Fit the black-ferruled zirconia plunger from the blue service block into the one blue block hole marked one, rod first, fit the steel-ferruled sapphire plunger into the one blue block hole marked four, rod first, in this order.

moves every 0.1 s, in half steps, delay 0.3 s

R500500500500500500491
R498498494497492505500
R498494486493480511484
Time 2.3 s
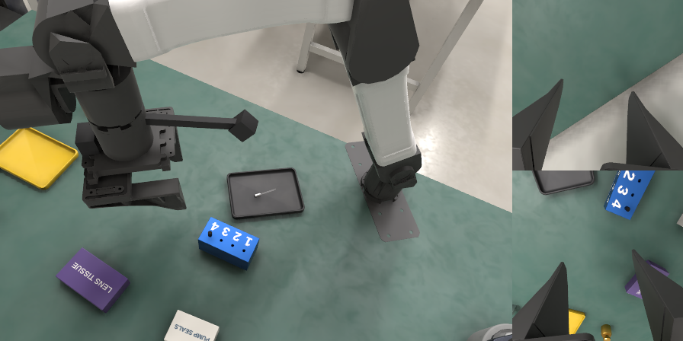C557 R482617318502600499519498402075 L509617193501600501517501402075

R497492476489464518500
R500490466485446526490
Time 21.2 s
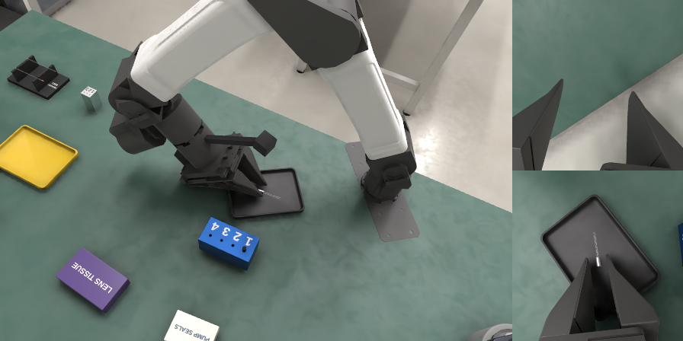C557 R514642331555582485472501404020 L509617193501600501517501402075

R505512494497500499500
R499506498502500508500
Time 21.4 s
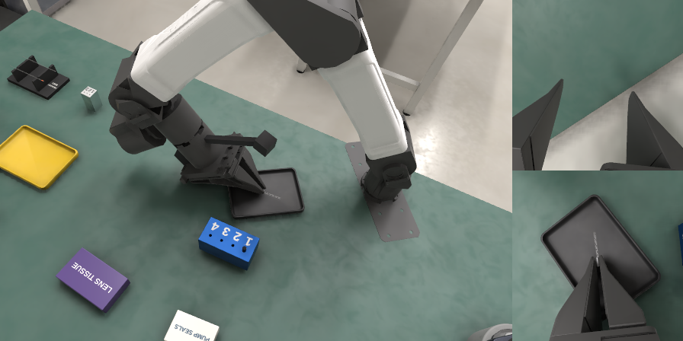C557 R514642331555582485472501404005 L509617193501600501517501402075

R494502502507500517500
R494500502509500520500
R492500501510500524500
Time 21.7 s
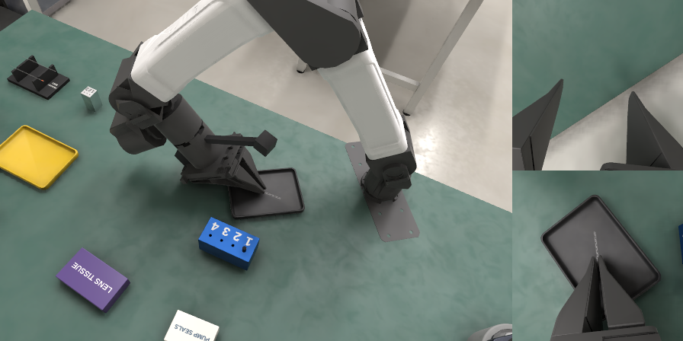C557 R514642331555582485472501404005 L509617193501600501517501402075

R490502501
hold
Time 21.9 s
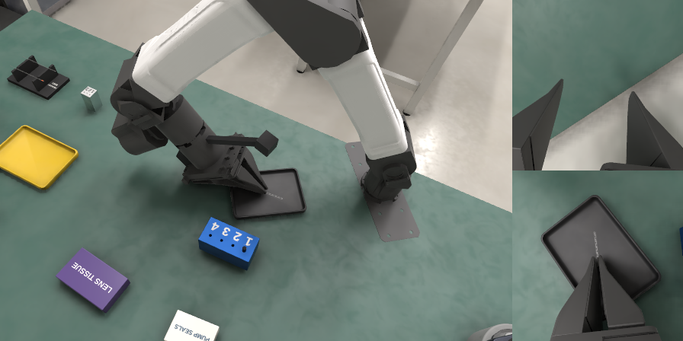C557 R515642331556582485472501404005 L509617193501600501517501402075

hold
hold
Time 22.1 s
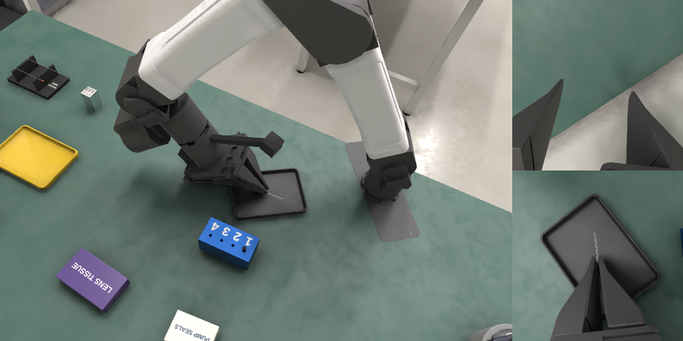C557 R515641331552584486472501404005 L509617193501600501517501402075

R494486500502498508500
R494468500500496506500
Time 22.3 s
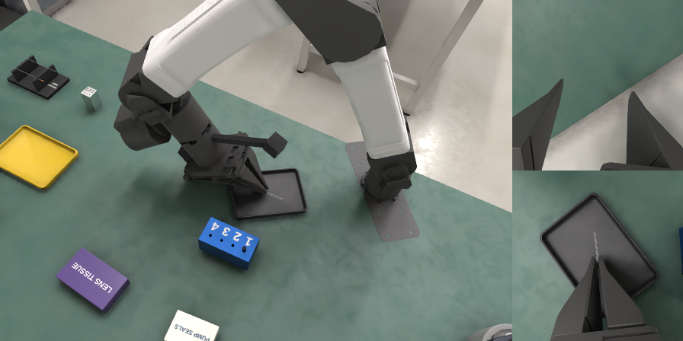C557 R515641330550586487472501404005 L509617193501600501517501402075

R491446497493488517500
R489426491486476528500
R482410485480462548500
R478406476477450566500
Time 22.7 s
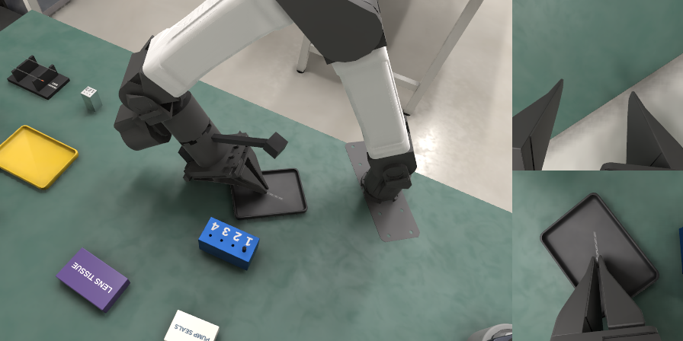C557 R515641330550586487472501404005 L509617193501600501517501402075

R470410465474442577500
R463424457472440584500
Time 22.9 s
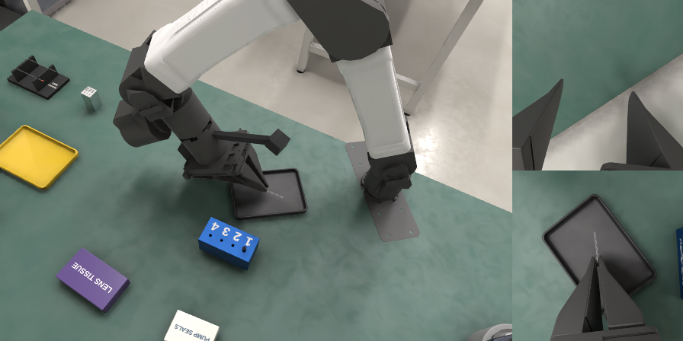C557 R514638330547587486474499403005 L509617193501600501517501402075

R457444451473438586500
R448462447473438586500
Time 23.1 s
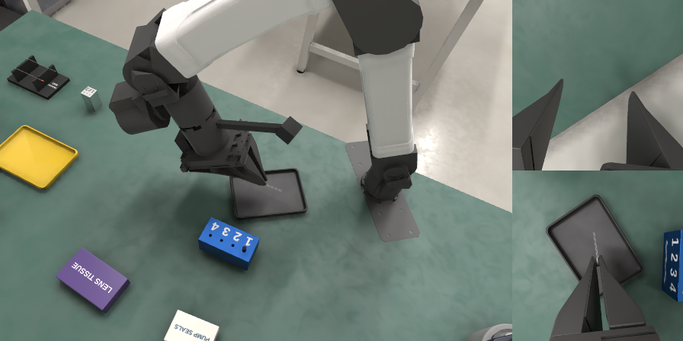C557 R512632330537592487483493402006 L509617193501600501517501402075

R440472444474438588500
R434478439474438590500
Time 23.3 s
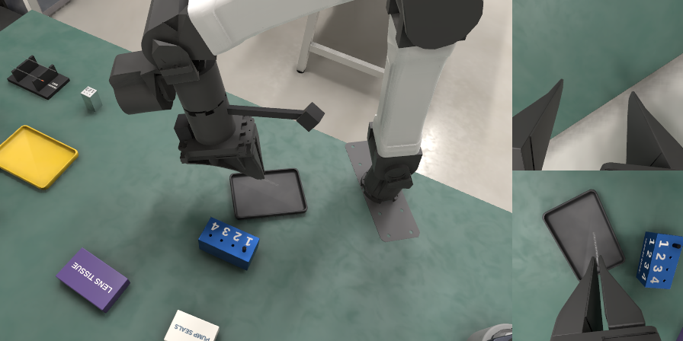C557 R511625327520597486498487401005 L509617193501600501517501402075

R431478436475436592500
R428476433473436595500
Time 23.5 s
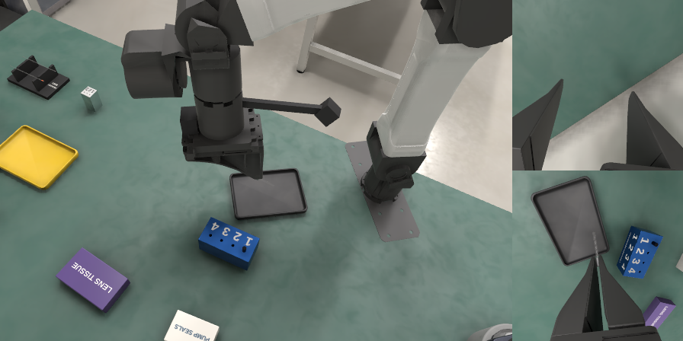C557 R508621324500598482517482403005 L509617193501600501517501402075

R428470431474434596500
R428468431475434598500
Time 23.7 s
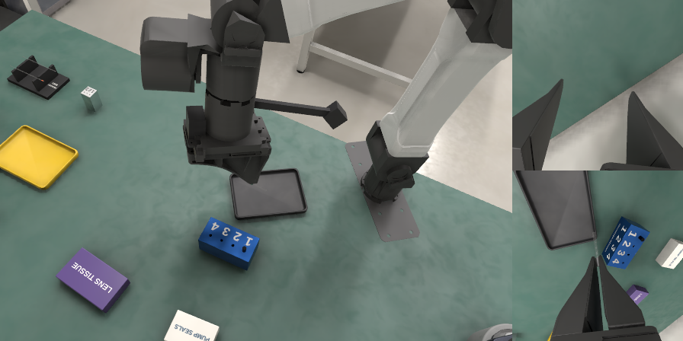C557 R505619320484596476533482407005 L509617193501600501517501402075

R432470440477438598500
R437476449477444593500
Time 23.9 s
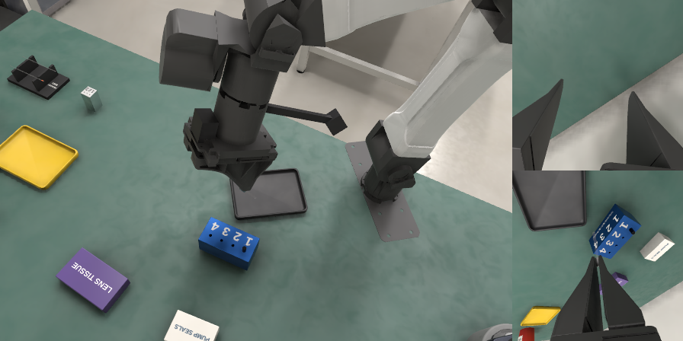C557 R503619317474592470544484412005 L509617193501600501517501402075

R447492454482454575500
R459508458486464555500
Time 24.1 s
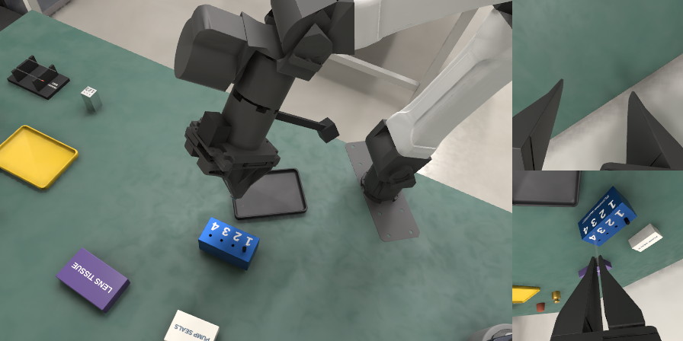C557 R499618313458581459561491421005 L509617193501600501517501402075

R468516466491474537500
R478522476
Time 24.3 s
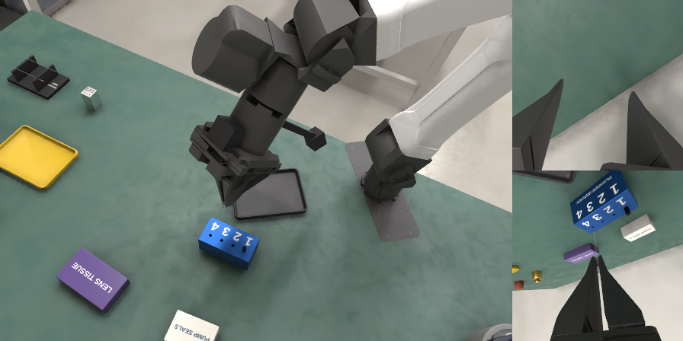C557 R497617311451573452568498427005 L509617193501600501517501402075

R488524483
R494526487496492508500
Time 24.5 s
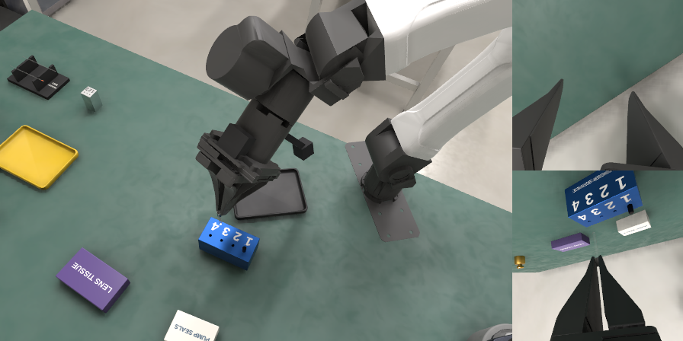C557 R495619308447565446574504433005 L509617193501600501517501402075

R499522492
hold
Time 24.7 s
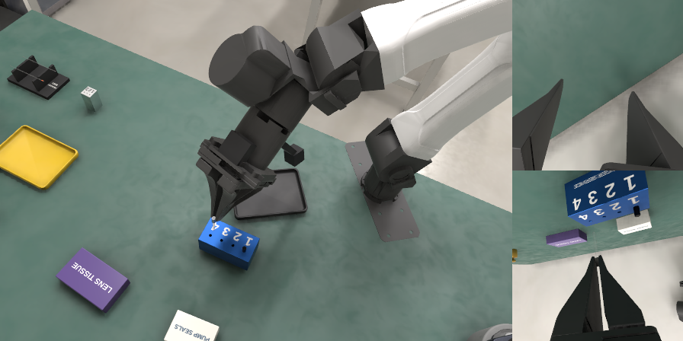C557 R493621307445560442576509436005 L509617193501600501517501402075

hold
hold
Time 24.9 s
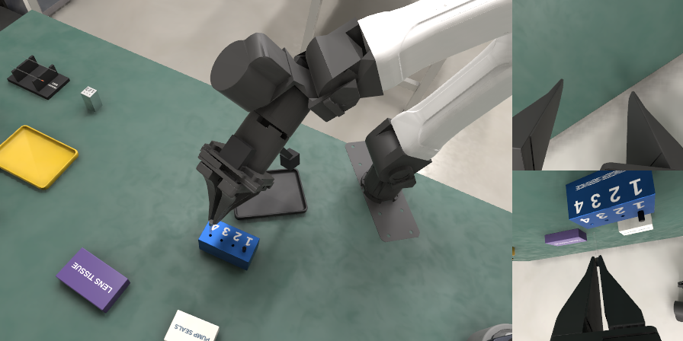C557 R493622306445559442577509437005 L509617193501600501517501402075

hold
hold
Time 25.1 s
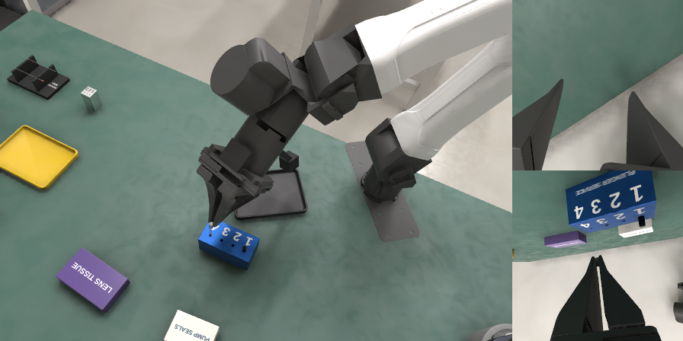C557 R493623306445559441577509437005 L509617193501600501517501402075

R503510503503500497500
R504508511505504496500
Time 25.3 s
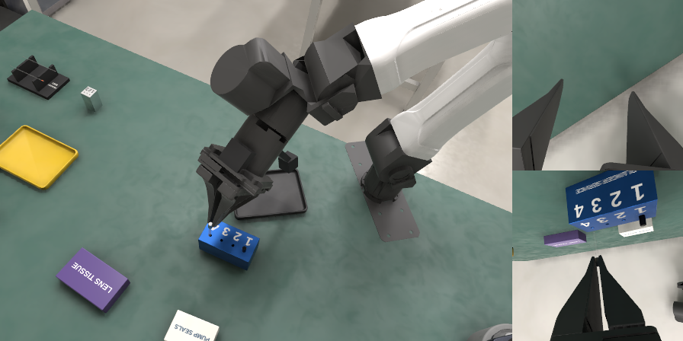C557 R493623306444558441577510437005 L509617193501600501517501402075

R501504508503504497500
R499500504502502499500
R498498501500500500500
hold
R498498501
hold
R499500503
R501504508504504499500
R502508512505506496500
R501504508503504497500
R499500503500500500500
R500498500
hold
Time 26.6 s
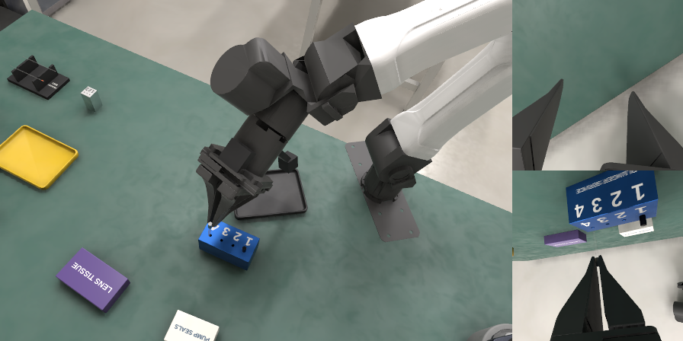C557 R493623307444559442576510436005 L509617193501600501517501402075

hold
R500506500499500496500
R500514500500500494500
R500520500501500491500
R500522500
R500516500500500494500
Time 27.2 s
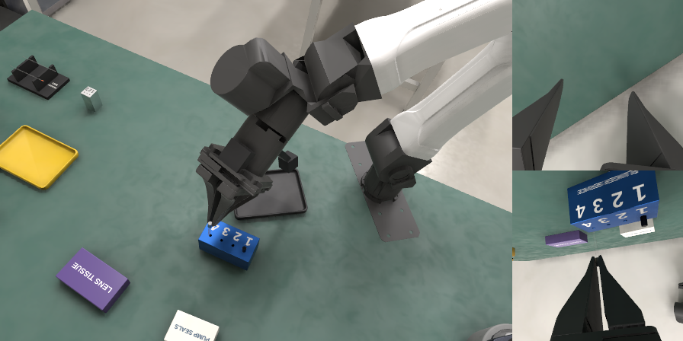C557 R493623307444559442576510436005 L509617193501600501517501402075

hold
hold
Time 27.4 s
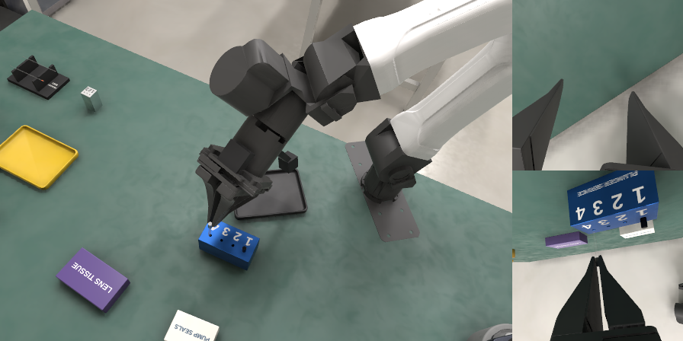C557 R493624307444560442576509436005 L509617193501600501517501402075

hold
R499510498495500497500
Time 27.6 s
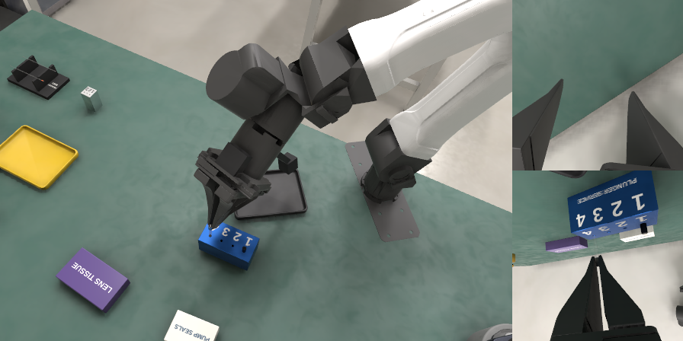C557 R493625307446561442577508436005 L509617193501600501517501402075

R497516499492500496500
R497524499491502497500
R498530501
R498532501
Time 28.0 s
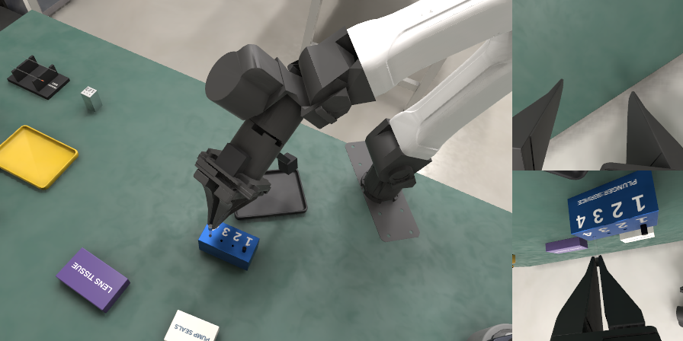C557 R493625307446561442576508436005 L509617193501600501517501402075

R498532501
R500530500495502497500
